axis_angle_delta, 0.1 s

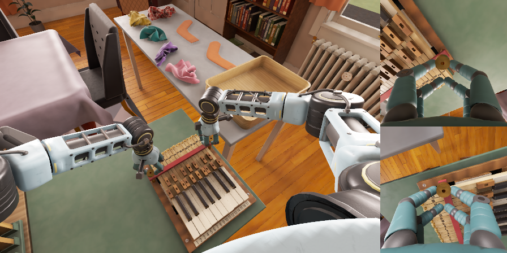R 479 -268 93, 0 0 -100, -99 11 0, 20, tips 19 -18 131, 19 18 131, -19 8 127, -19 -7 127. L 455 -25 94, 0 0 -100, 46 89 0, 21, tips 19 16 130, 19 -20 131, -19 -7 127, -19 8 127. Base. Camera 123 -33 728, 56 -25 -79, -41 -91 0

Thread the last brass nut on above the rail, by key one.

right position: -0.1 0.0 -0.3; rotation: 0.06 0.06 1.00 1.0; gripper: 0.5; thumb: 0.0 0.8 -0.2; index: 0.0 -1.4 -0.5; middle: 0.0 0.0 0.0; ring: 0.0 0.0 0.0
left position: 0.0 0.1 -0.3; rotation: 0.12 0.12 0.99 0.5; gripper: 0.6; thumb: 0.0 -0.7 -0.3; index: 0.0 1.3 -0.5; middle: 0.0 0.1 0.0; ring: 0.0 0.0 0.0
base: 0.0 0.0 0.0
